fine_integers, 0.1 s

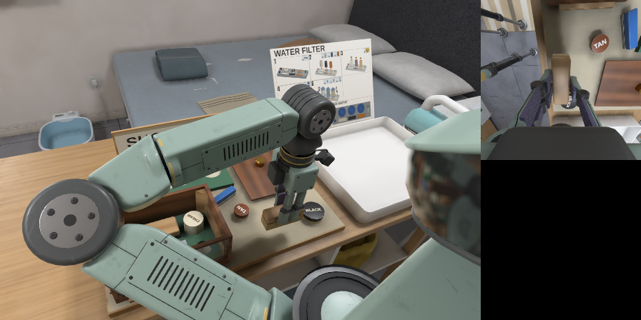R 469 -153 960, 0 -1 -100, 97 -25 0, 29. Base. Camera 201 199 1458, 59 -48 -65, -59 -81 6
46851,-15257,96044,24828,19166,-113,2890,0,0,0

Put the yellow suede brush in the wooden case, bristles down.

47844,-11817,100044,24811,19327,-251,2127,-10,9,0
